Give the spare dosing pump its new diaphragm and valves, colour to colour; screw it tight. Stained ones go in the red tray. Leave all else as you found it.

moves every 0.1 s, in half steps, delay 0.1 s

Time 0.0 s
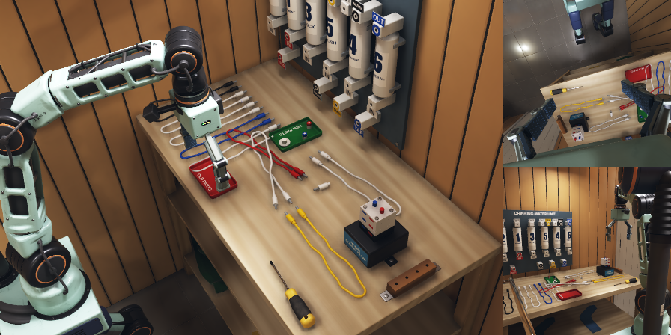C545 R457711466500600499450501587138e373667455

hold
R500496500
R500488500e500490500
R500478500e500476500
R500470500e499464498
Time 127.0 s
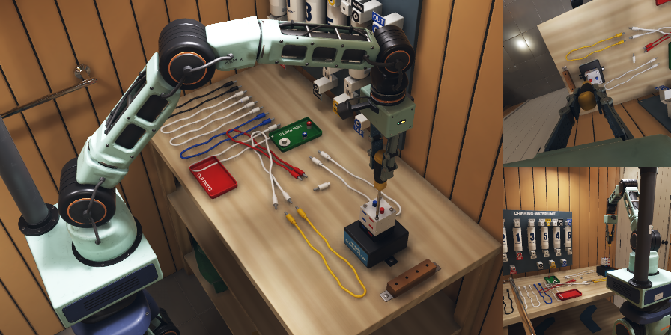C545 R547719468501600501439500579028e460636454

R499508498498390501500
R499508498498390501500
R500508496499388503500
R500508496499390503500
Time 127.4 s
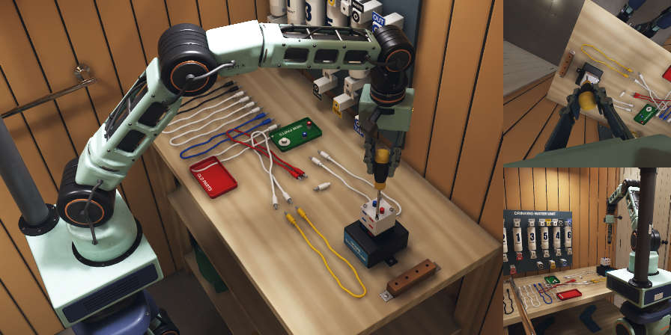C545 R547719469501600500400500508028e461636450

R498508496500390500500
R499508498500390500500
R501508497498390501500
R501508497498390501500
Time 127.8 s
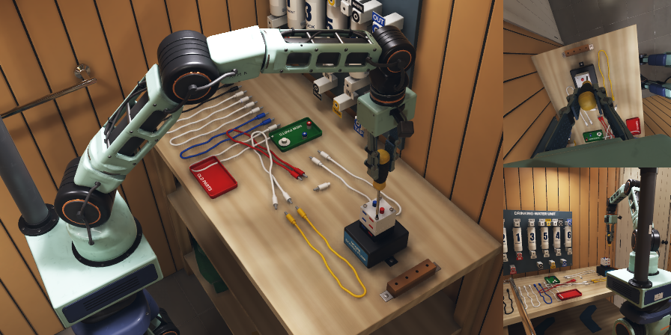C545 R547719469500600500426501433028e462637445

R501508497498390501500
R501508497500398500500
R501508497500436500500
hold
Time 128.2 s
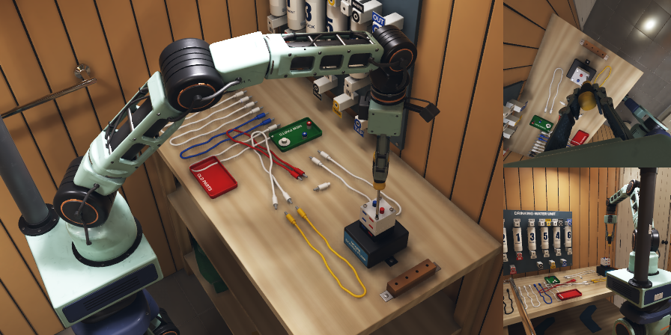C545 R547719468500600501486501401028e463638442

R499508498498496501500
hold
hold
R501496497
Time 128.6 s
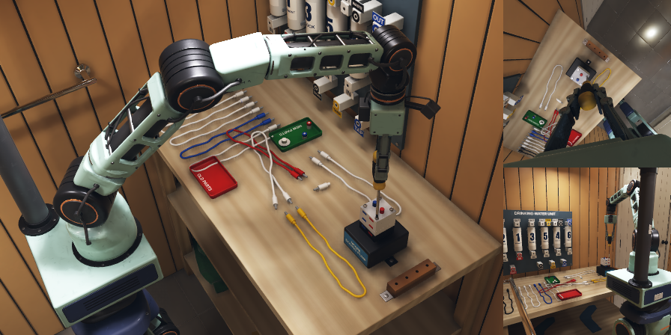C545 R547719469501600500488500401028e463638442

R501486497501508502500
R499484498500546500500
R500492500500588500500
R501498502498608501500
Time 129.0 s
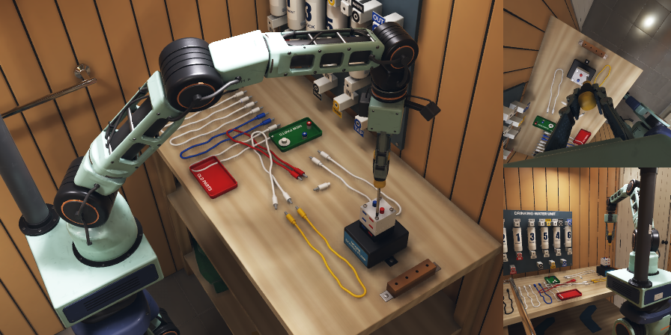C545 R547717468500600500465501407028e462637442

R503500501498612501500
R501498502500608500500
R501498502500608500500
R502500499500610500500
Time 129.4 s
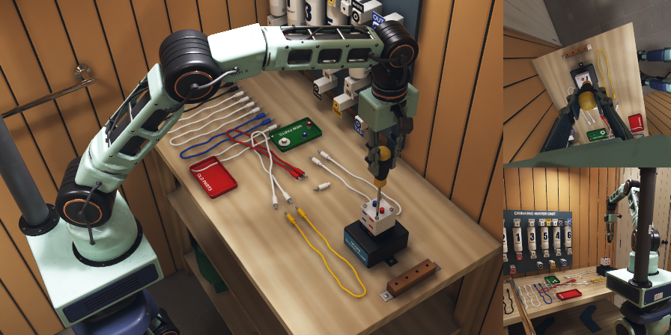C545 R547717468500600500407500464028e462636447

R503500501498610501500
R500500500500612500500
R500500500500610500500
R502500499500612500500
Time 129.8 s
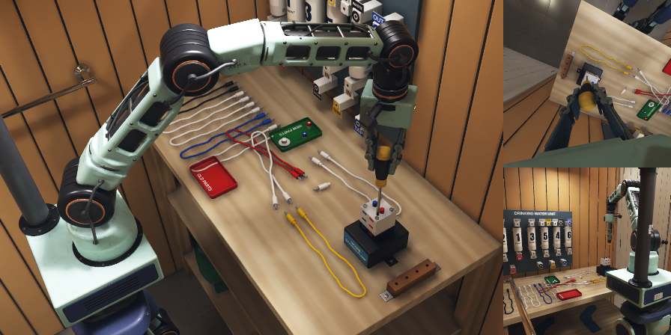C545 R547717468500600500416500554028e461636452

R502500499500610500500
R500500500500608500500
R499498498500610500500
R499498498500610500500
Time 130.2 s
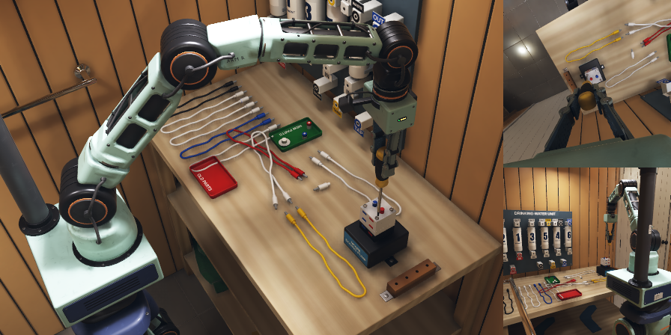C545 R547717468500600500483500599028e460636457

R499500498501610502500
R498500501501608502500
R500500500498610501500
R500500500498612501500
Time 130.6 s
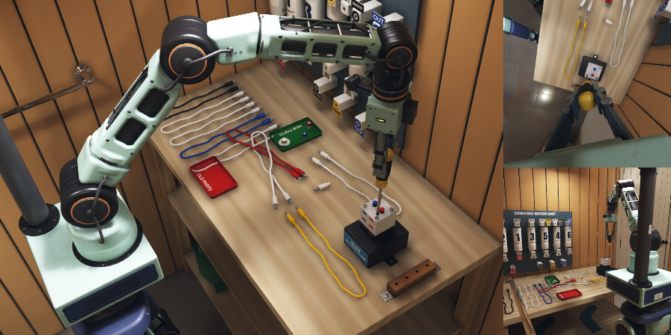C545 R547717468500600500562500578028e460637461

R500500500500610500500
R497500499500610500500
R498500501500604500500
R498500501500564500500
